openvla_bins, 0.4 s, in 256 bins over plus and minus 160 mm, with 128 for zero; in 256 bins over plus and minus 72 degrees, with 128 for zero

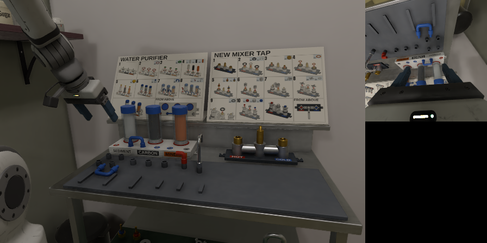R -241 -15 708, 24 66 72, -93 -5 35, 83. Camera 343, -4 -97 -25

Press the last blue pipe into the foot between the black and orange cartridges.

129 157 136 128 128 128 192
